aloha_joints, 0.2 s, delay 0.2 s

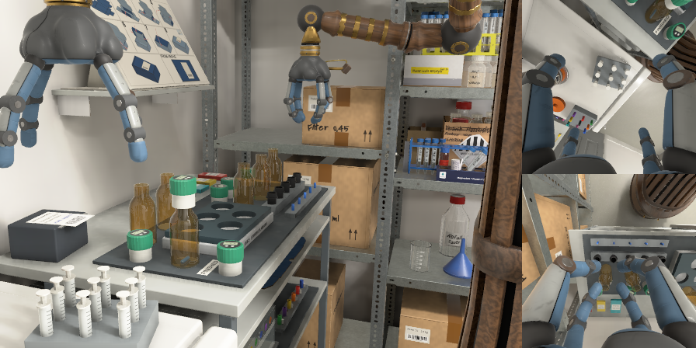R joints 89 48 -98 113 49 -100 -33, 519 -438 250, 0 0 -100, 56 83 0, 47, tips 0 -34 179, 33 0 178, 0 33 179, -33 0 179. L joints 94 58 -102 122 57 -97 118, 475 451 292, 0 0 -100, -1 -100 0, 195, tips 0 110 179, 110 0 179, 0 -110 179, -110 0 179. Torso joints 673. Base. Camera -72 910 398, 48 -85 -22, -87 -49 1
[1.644, 1.009, -1.779, 2.121, 0.988, -1.699, 2.059, 1.00, 0.000, 0.110, 0.179, 0.110, 0.000, 0.179, 0.000, -0.110, 0.179, -0.110, 0.000, 0.179, 1.560, 0.845, -1.702, 1.979, 0.851, -1.743, -0.579, 0.24, 0.000, -0.034, 0.179, 0.033, 0.000, 0.178, 0.000, 0.033, 0.179, -0.033, 0.000, 0.179, 0.673, 0.000, 0.000, 0.000]

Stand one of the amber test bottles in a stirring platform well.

[1.640, 1.009, -1.778, 2.116, 0.988, -1.699, 2.058, 1.00, 0.000, 0.110, 0.179, 0.110, 0.000, 0.179, 0.000, -0.110, 0.179, -0.110, 0.000, 0.179, 1.390, 0.807, -1.613, 1.776, 0.815, -1.683, -0.515, 0.24, 0.000, -0.034, 0.179, 0.034, 0.000, 0.179, 0.000, 0.034, 0.179, -0.034, 0.000, 0.179, 0.673, 0.000, 0.000, 0.000]
